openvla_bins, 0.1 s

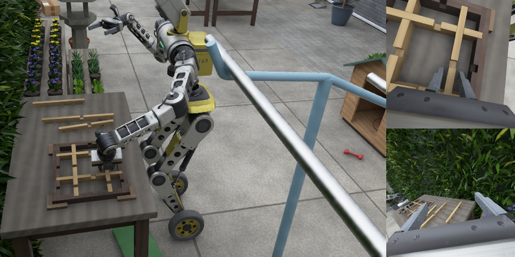R -482 -502 2098, -60 45 -66, -80 -33 51, 110. L -341 153 1619, -19 48 86, 96 -9 26, 34. Base. Camera 1047, 8 -84 -54

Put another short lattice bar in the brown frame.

128 128 128 128 128 128 255 128 124 126 128 128 128 79 128 128 128
